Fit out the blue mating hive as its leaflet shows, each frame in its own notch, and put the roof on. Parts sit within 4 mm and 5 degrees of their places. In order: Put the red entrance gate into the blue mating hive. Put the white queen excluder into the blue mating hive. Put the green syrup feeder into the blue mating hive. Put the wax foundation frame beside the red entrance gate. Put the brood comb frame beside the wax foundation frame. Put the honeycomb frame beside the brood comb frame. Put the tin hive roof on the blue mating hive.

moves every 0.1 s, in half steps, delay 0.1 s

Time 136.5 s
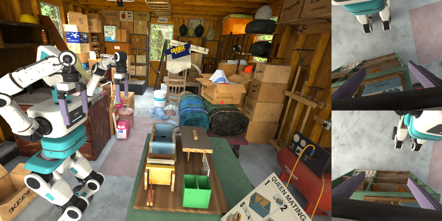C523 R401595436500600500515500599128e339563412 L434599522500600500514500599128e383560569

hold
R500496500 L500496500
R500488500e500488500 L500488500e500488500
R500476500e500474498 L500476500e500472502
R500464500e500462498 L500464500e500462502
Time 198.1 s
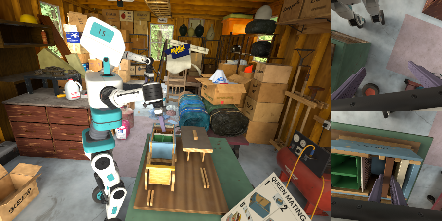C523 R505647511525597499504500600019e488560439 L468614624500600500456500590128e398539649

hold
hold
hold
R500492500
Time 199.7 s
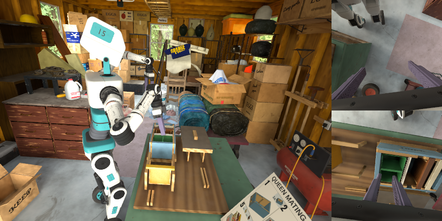C523 R503632472525597501503498600032e459599412 L468614624500600500456500590128e398539649

R497510390496502502500e415546489
R495512388496502502503e411520487
R497510390e417512491
R497510390e432518499
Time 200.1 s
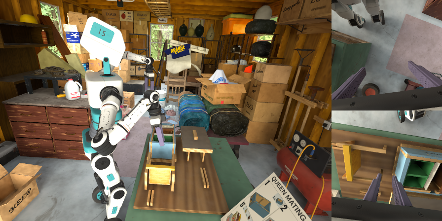C523 R502635449524597501503498600032e439611410 L468614624500600500456500590128e398539649

R497512390e448520506
R498514396e456518505
R499518406e464510505
R498520426
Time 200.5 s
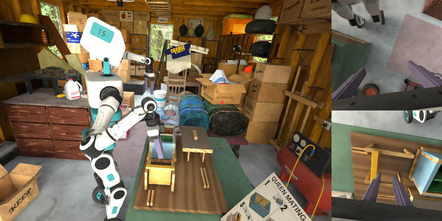C523 R501637429524597501503498600035e427616411 L468614624500600500456500590128e398539649

R498520452
R500516476
hold
hold
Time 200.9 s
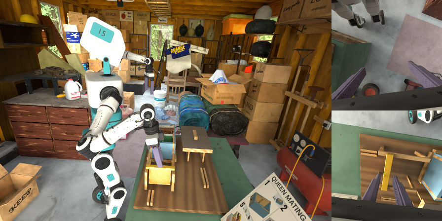C523 R501641417524597500503499600035e422617412 L468614624500600500456500590128e398539649

hold
R502506498498500500500
R504514498
R504526500498500500500
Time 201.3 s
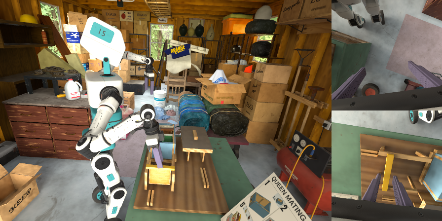C523 R501642417524597499503500600035e422617412 L468614624500600500456500590128e398539649

R502532500
R500526500
R498518500
R500510500
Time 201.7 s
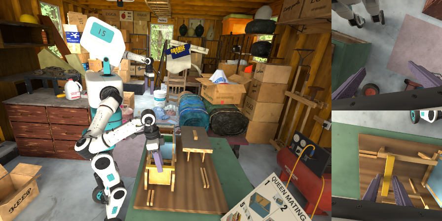C523 R502648417524597498503501600035e420619413 L468614624500600500456500590128e398539649

hold
hold
R500500500500500500475
hold
hold
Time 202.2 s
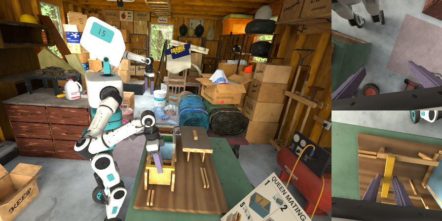C523 R502649417524597498503501600035e419619413 L468614624500600500456500590128e398539649

hold
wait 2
R500498500500500500490
R500488500
R500472500
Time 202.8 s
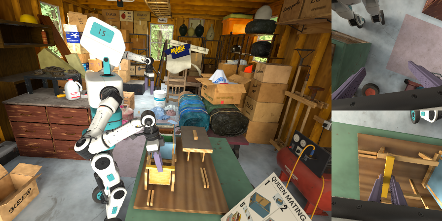C523 R502648417524597498503501600020e419619413 L468614624500600500456500590128e398539649

R500448504
R501426510
R500416528e537460481
R502416548e530438476
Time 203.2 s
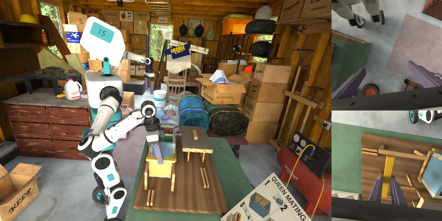C523 R502636419524597498504501600020e424616411 L468614624500600500456500590128e398539649

R502430570e532436479
R503450588e541446487
R504466596e548458492
R504478600e558464499
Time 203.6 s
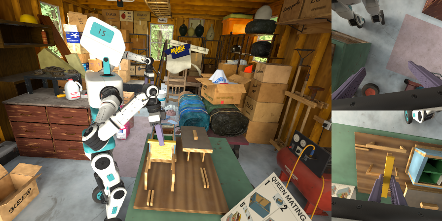C523 R502622435524597498504502600020e433603407 L468614624500600500456500590128e398539649

R502484604e564470503
R502486604e577470512
R504486604e586466519
R504484604e586456525
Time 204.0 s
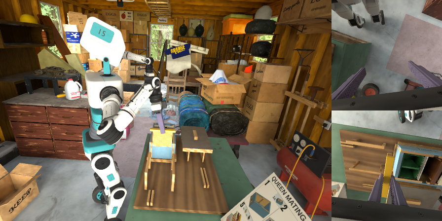C523 R503618458524597498503502600020e448595408 L468614624500600500456500590128e398539649

R504484604e583442530
R502486604
R502488604e572426546
R504492602e564422553
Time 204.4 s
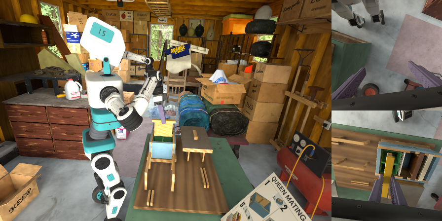C523 R503616481524597497503502600020e467583415 L468614624500600500456500590128e398539649

R505500594e550422554
R502510580e538436549
R502516552
R502518526
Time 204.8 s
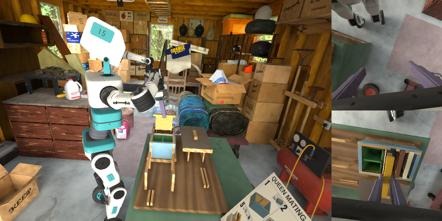C523 R504616499524597497503502600020e479566426 L468614624500600500456500590128e398539649

R503512508
hold
hold
hold
R500504502
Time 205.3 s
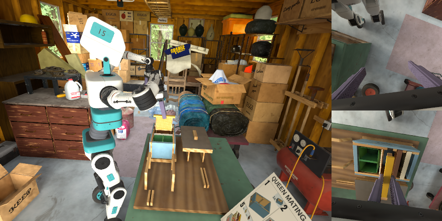C523 R504619501524597498503501600020e480565428 L468614624500600500456500590128e398539649

R500514504
R500530502
R500544500500500498500
R500554500500500496500e498506496
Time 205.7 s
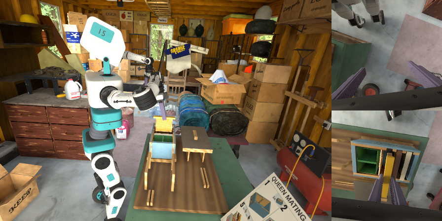C523 R505622502524597498503501600020e481566428 L468614624500600500456500590128e398539649

R500558500
R500556500500500496500
R500552500
R502540500500500498500
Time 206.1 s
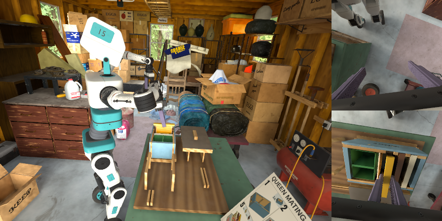C523 R505635501527596498504501600020e481568428 L468614624500600500456500590128e398539649

R502530500500500498500e502498502
R500520500e500494500
R500512500
R496506500
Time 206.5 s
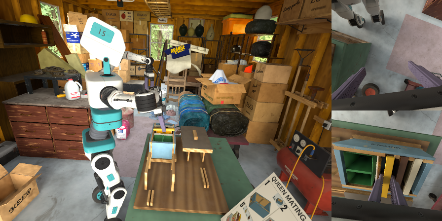C523 R505643501528596498503501600020e482568428 L468614624500600500456500590128e398539649

R494504500
R496506500
R498510500500500504500
R502514500500500506500e500494502
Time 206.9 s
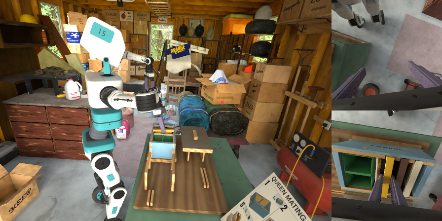C523 R504644501528596498504501600020e482568429 L468614624500600500456500590128e398539649

R504512500500500506500e500492504
R502506500e500496504
Re500500502
hold
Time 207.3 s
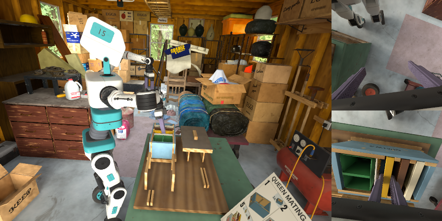C523 R505647501524597498504501600020e482568429 L468614624500600500456500590128e398539649

hold
R500500500500500500510
R500500500500500500508
hold
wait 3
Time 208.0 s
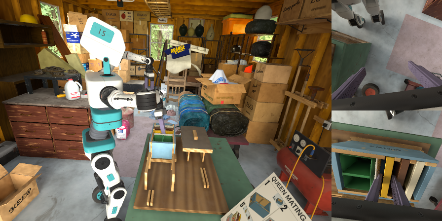C523 R505647501524597498504501600028e482568429 L468614624500600500456500590128e398539649

R500494500
R500482500
R500464500500496500500
R498448500498492504500
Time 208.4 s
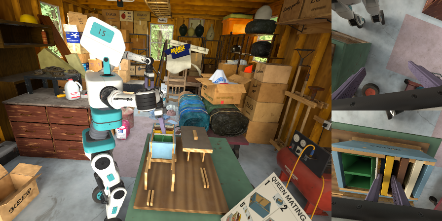C523 R505644501524597498503501600028e482567429 L468614624500600500456500590128e398539649

R506448500496484506500
R520464498494472506500
R532478497492466505505
R540488495492464505500
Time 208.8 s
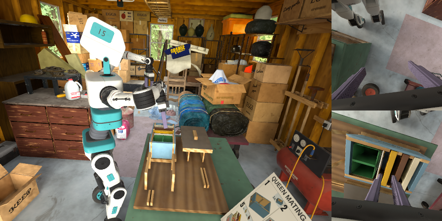C523 R507635501520598499487504599028e480565428 L468614624500600500456500590128e398539649

R542492495492464505509
R540496495494466504500
R540498497494466504513
R542500497494464504500
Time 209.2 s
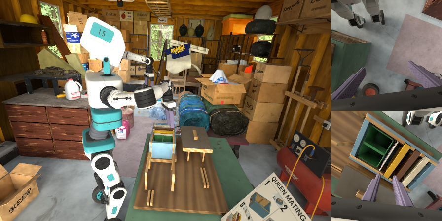C523 R515633500517599499463507593037e481564429 L468614624500600500456500590128e398539649

R542500497494464504504
R542500495494464504500e513502513
R542500495494464504504
R542500495496464504500
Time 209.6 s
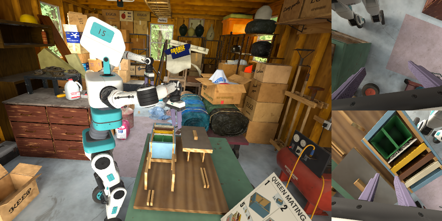C523 R525633499512599499436509577049e483563432 L468614624500600500456500590128e398539649

R540500497496464504500
R540500497496464504500
R542502495498464504500
R542502495498464504500
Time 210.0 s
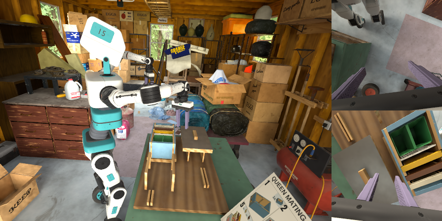C523 R535633498508600499417507556049e486562436 L468614624500600500456500590128e398539649

R542502497498464502500e512486525
R540502497498464502500
R542502495498464504500
R542506495498464504500e517488533
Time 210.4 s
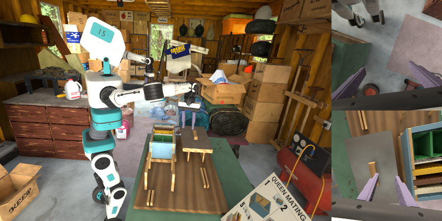C523 R544634497505600500405505531049e489560441 L468614624500600500456500590128e398539649

R540506497498466504500
R536506497498468502500
R530512496500476502500e512500523
R524514496500488502500e508496521
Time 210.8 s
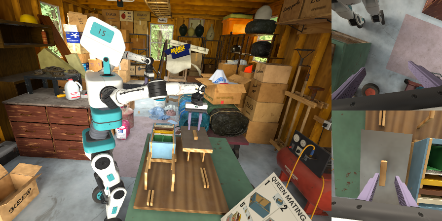C523 R551635496501600500400501508049e493560448 L468614624500600500456500590128e398539649

R514512497e505498514
R506506500
hold
R500500500
